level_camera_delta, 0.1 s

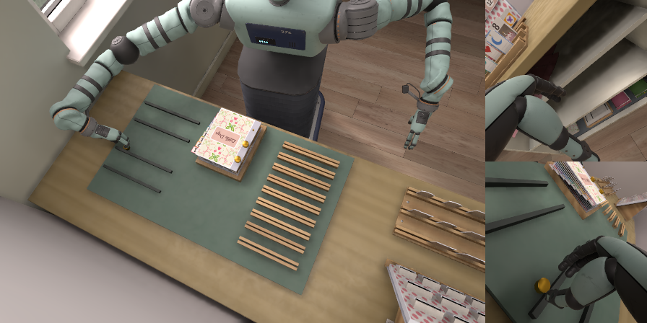R -537 1009 500, 0 100 0, 96 0 -27, 30, tips 13 18 105, 18 61 106, 3 61 105. L 480 1111 531, 0 100 1, 26 -1 96, 81, tips 13 10 103, 18 -89 104, 3 -90 105. Base. Camera 1832, -10 92 37, 99 10 0

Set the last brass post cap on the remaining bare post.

R500519502500500500499t500500500i500500500m500500500 L500500500500500500500 B500500500
